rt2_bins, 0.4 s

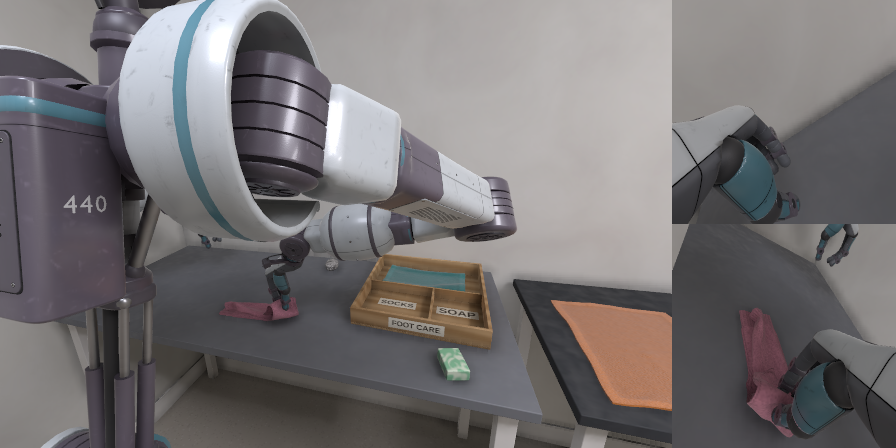R 462 56 55, -2 -8 -100, 56 82 -8, 4, tips 22 44 153, 30 70 154, 6 67 154. L 703 497 138, 14 0 -99, -99 0 -14, 38, tips 22 -29 153, 30 -87 155, 6 -87 154. Base. Camera -280 -379 558, 91 31 -29, 31 -95 -4

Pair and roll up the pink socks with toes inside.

0 136 141 131 93 153 159 255 128 129 128 128 128 128 129 127 128 128 128 128 128 128 128 174 128 128 128 128 128 128 128 128 128 128 128 128
